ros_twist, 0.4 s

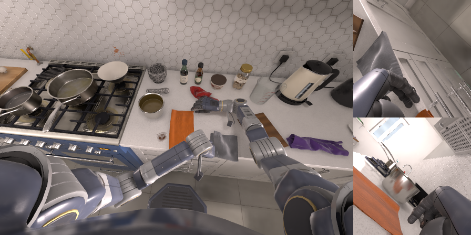R 565 -55 463, 15 67 -73, -7 74 67, 11, tips 15 29 124, 15 65 125, 6 44 74, -10 40 66, -21 40 59. L 316 -75 457, 24 38 -89, -8 92 37, 25, tips 15 -27 125, 23 -66 125, 6 -67 125, -10 -40 66, -22 -39 60. Base. Head 6 57. Camera 103 6 1095, 54 5 -84, 10 -100 0

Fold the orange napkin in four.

right_twist: {linear: {x: -0.036, y: -0.061, z: 0.071}, angular: {x: 0.00, y: 0.00, z: 0.00}}
right_gripper: {position: 0.019}
right_thumb: {thumb_x: -0.001, thumb_y: -0.013, thumb_z: 0.000}
right_index: {index_x: 0.000, index_y: 0.013, index_z: 0.000}
right_middle: {middle_x: 0.000, middle_y: 0.000, middle_z: 0.000}
right_ring: {ring_x: 0.000, ring_y: 0.000, ring_z: 0.000}
right_little: {little_x: 0.000, little_y: 0.000, little_z: 0.000}
left_twist: {linear: {x: -0.031, y: -0.032, z: 0.060}, angular: {x: 0.00, y: 0.00, z: 0.00}}
left_gripper: {position: 0.033}
left_thumb: {thumb_x: 0.001, thumb_y: 0.012, thumb_z: 0.000}
left_index: {index_x: 0.000, index_y: -0.010, index_z: 0.000}
left_middle: {middle_x: 0.000, middle_y: -0.013, middle_z: 0.000}
left_ring: {ring_x: 0.000, ring_y: 0.000, ring_z: 0.000}
left_little: {little_x: 0.000, little_y: 0.000, little_z: 0.000}
cmd_vel: {linear: {x: 0.000, y: 0.000}, angular: {z: 0.000}}
head: {pan: 0.00, tilt: 0.00}
